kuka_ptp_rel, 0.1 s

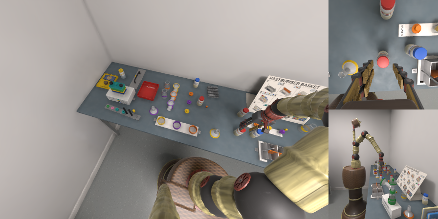R joints 28 5 36 101 0 38 -27, 459 -226 134, -1 0 -100, -1 -100 0, 52. Torso joints 283. Base. Camera 40 208 896, 45 15 -88, 30 -95 0

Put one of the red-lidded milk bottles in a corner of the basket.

PTP_REL {A1 -0.02, A2 0.11, A3 -0.02, A4 -0.13, A5 0.00, A6 0.03, A7 0.02}
